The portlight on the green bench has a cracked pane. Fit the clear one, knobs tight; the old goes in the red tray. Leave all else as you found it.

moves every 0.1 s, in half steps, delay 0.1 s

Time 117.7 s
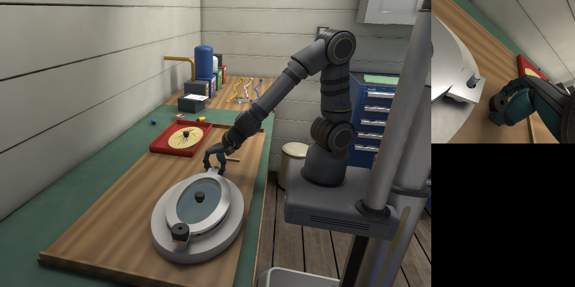C525 R502621460500600499420500560034t513516604i518562605m503563605e582522459

Rt501512498i499494499m500498499
Rt500509499i500493499m500496500
Rt500510498i500491498m500496499
Rt501512497i500490498m500495499
Rt501514497i499490498
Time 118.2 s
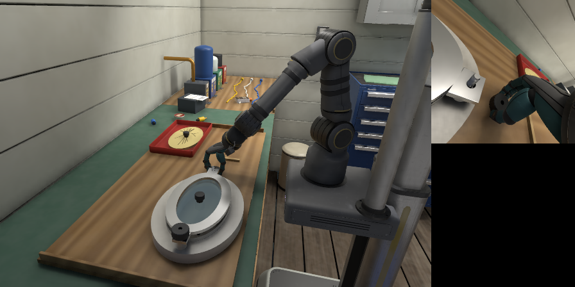C525 R502621460500600499420500560031t513518604i518562605m503562605e582522459

Rt501516497i499489498m501494499
hold
R499496501t501517496
R499472501500496500500i500488497
R500442500500492500500m500494498
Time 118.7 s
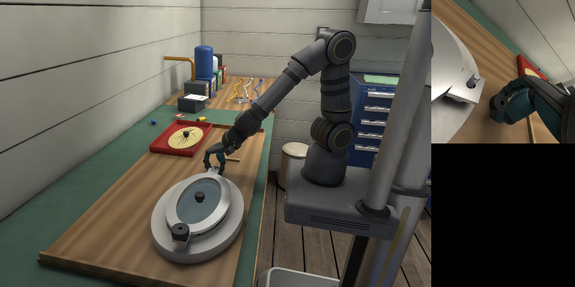C525 R502620460500600500420500559031t513518605i518561605m504562605e583522459

R500406492500484500500t502518495
R498386477500480500500
R494396443500476500500t502519495i499488497
R493426415499476499500t502521494i499486497m500493498
R492468410500480497500
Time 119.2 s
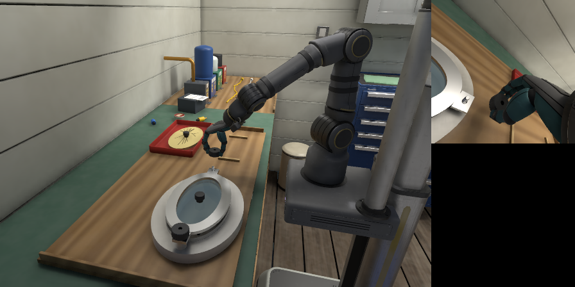C525 R502599451500600500411500546030t513518604i518561605m503562605e595521463

R494498427500484500500
R496514460500492500500
R499516484
R499514499
R499512501
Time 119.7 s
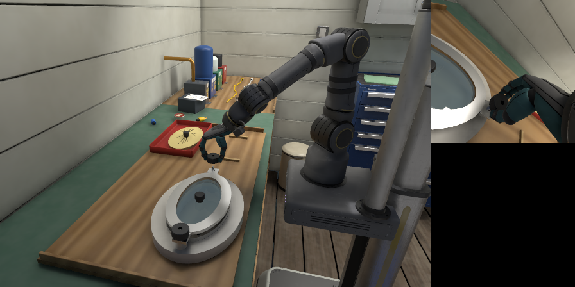C525 R501600441500600500408500540030t513518604i518561605m503562605e592521461

hold
hold
R500500503
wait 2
R500502503
R498506504
R498510504
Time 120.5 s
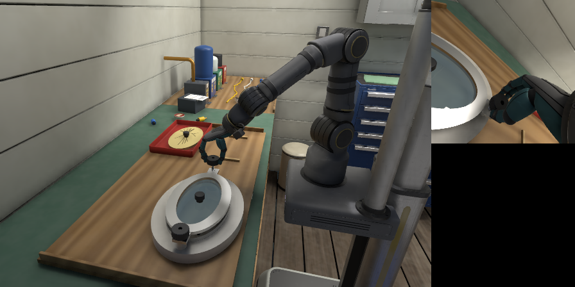C525 R501601441500600500408500540030t513518604i518561605m503562605e592521461

R498512504
R500512503
R499512501
R499512501
R499512501
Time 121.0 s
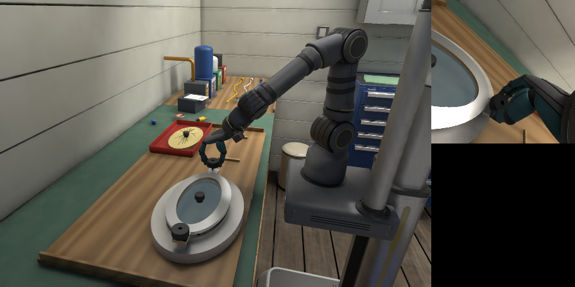C525 R501604441500600500408500540030t513518604i518561605m503562605e590521460

R500512503
R500512503
R500508503
R500498503
hold
